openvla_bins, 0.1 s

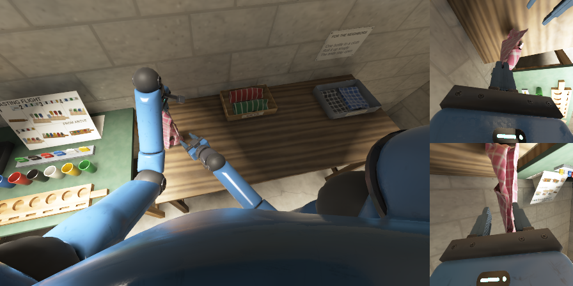R -134 -15 814, -62 -41 67, -72 64 -27, 47. L -213 -148 714, -7 15 99, -36 92 -17, 3. Base. Camera 932, 0 -48 -88

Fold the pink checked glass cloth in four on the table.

122 125 132 129 129 130 118 128 128 128 128 128 128 9 128 128 128
